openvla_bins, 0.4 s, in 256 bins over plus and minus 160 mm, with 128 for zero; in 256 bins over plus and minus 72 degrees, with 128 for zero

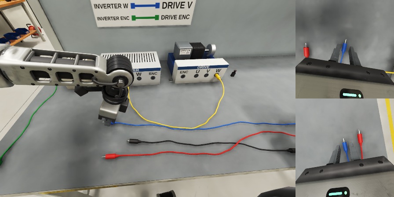R 580 75 424, 35 66 67, -1 72 -70, 28. L -136 71 429, -34 64 69, 8 -71 70, 28. Base. Head -11 46. Camera 389, 0 -70 -72

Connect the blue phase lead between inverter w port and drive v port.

129 137 137 128 128 128 64 128 137 137 128 128 128 65 128 128 128 128 128
